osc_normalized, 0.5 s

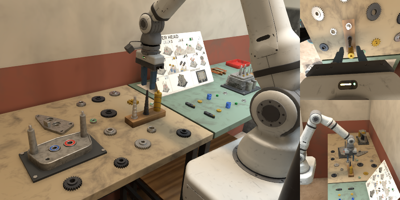R 529 55 152, 0 0 -100, 100 6 0, 40. Base. Camera -183 575 496, 73 -54 -42, -58 -81 6

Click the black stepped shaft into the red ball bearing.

[-0.006, 0.010, -0.389, 0.000, 0.000, 0.000, 0.35, 0.000, 0.000, 0.000]
